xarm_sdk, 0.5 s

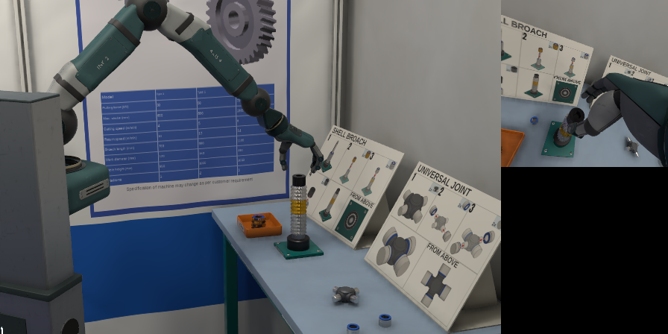R 530 -435 246, 31 11 -95, 36 -93 0, 61, tips 15 9 124, 21 84 126, 4 84 126. Camera -1213 -1043 746, 89 38 -26, 39 -92 -1
arm.set_servo_cartesian([530.1, -435.4, 245.8, 179.7, -19.1, 21.3])
arm.set_gripper_position(537)
arm.move_thumb(14.6, 8.6, 124.3)
arm.move_index(20.9, 84.2, 125.7)
arm.move_middle(3.6, 84.4, 125.6)

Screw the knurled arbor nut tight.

arm.set_servo_cartesian([496.7, -402.7, 287.0, 179.2, -7.4, 36.1])
arm.set_gripper_position(534)
arm.move_thumb(14.7, 8.7, 124.3)
arm.move_index(20.8, 84.3, 125.7)
arm.move_middle(3.7, 84.6, 125.6)
